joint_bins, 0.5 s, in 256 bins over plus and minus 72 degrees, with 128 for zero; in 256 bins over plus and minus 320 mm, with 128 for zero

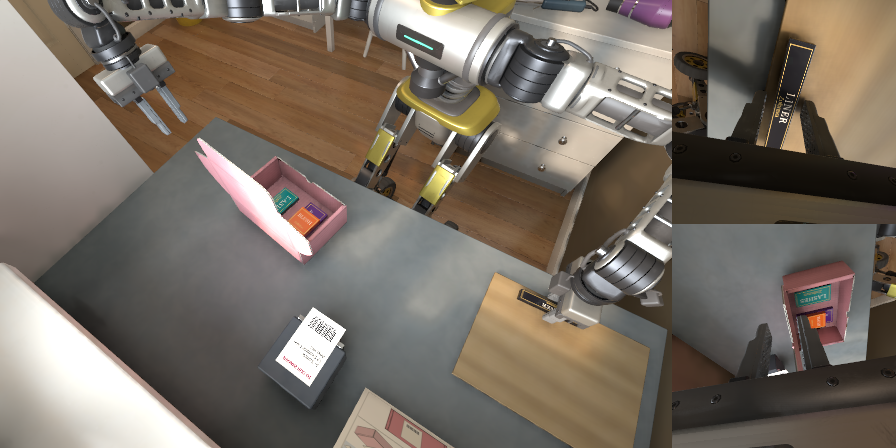R joints 104 19 -74 28 -84 111 -78, 586 -221 1021, -5 28 -96, -100 -6 4, 29. L joints 103 105 -110 107 -95 84 -72, 283 521 782, 0 0 -100, 96 26 0, 38. Torso joints 291. Base. Camera 695 360 1459, -32 -38 -87, -70 71 -5

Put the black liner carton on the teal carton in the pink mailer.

128 128 128 128 128 128 128 68 135 128 134 131 130 141 128 35 128 128 128 128
